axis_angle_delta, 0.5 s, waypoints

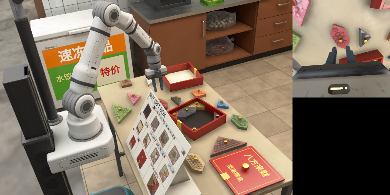R 498 183 106, 0 -20 -98, 100 0 1, 27. Base. Camera 42 -1162 983, 23 81 -55, 94 -33 -9

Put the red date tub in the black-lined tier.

position: -0.1 -1.0 -6.3; rotation: -0.42 0.68 0.60 0.3
base: 0.0 0.0 0.0
